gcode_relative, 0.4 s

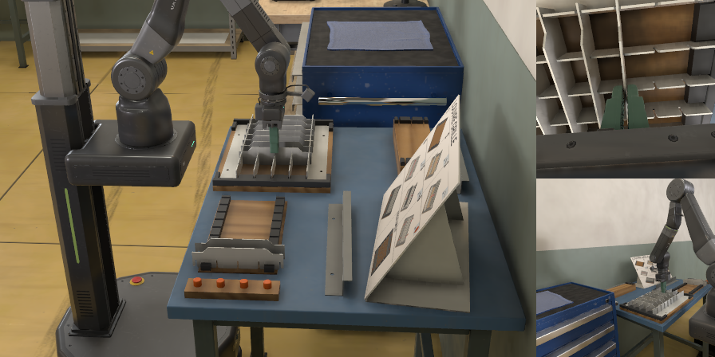R 414 -96 63, 0 -1 -100, 0 -100 1, 5. Base. Camera 584 -1817 853, -10 89 -45, 100 9 -3

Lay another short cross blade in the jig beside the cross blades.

G91 G1 X1.0 Y-0.2 Z4.3 A0.0 B0.0 C0.0 S19.7
